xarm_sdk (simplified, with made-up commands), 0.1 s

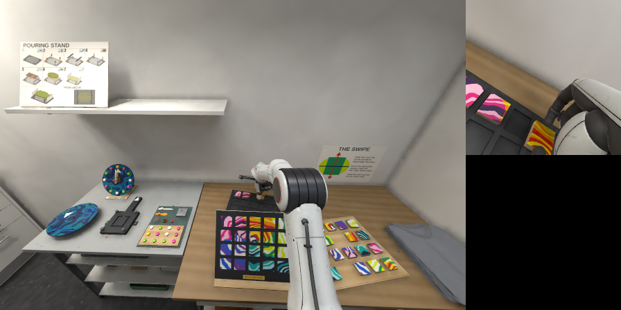R 775 -1 61, -9 -6 -99, 95 -30 -7, 23, tips 24 36 155, 24 96 157, 9 64 90, -14 61 80, -31 59 72. Base. Camera 33 159 792, 87 2 -50, 3 -100 0
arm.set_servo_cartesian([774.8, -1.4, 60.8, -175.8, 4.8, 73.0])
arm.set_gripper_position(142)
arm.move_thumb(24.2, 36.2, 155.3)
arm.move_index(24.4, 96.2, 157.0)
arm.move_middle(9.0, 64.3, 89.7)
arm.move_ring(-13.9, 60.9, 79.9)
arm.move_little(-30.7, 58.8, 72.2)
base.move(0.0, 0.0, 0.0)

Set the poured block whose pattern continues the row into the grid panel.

arm.set_servo_cartesian([798.6, 21.8, 48.5, -176.1, 4.2, 77.0])
arm.set_gripper_position(45)
arm.move_thumb(24.9, 46.1, 152.1)
arm.move_index(25.8, 86.5, 153.6)
arm.move_middle(9.0, 63.7, 90.4)
arm.move_ring(-14.1, 61.2, 79.7)
arm.move_little(-30.2, 58.8, 72.1)
base.move(0.1, -0.2, 0.0)
